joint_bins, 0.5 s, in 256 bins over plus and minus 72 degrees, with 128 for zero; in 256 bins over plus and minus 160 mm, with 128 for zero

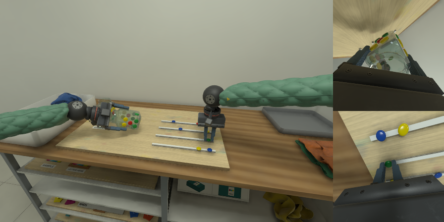R joints 108 24 -110 101 -77 76 -116, 751 21 838, 1 -3 -100, -14 99 -3, 19. L joints 96 89 -102 117 144 -29 -108, 699 425 900, 55 -76 -34, 72 22 66, 100. Torso joints 475. Camera 148 34 1264, 85 27 -45, 31 -95 0

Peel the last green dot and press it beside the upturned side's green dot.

129 122 134 122 134 131 122 1 128 128 128 128 128 128 128 208 128
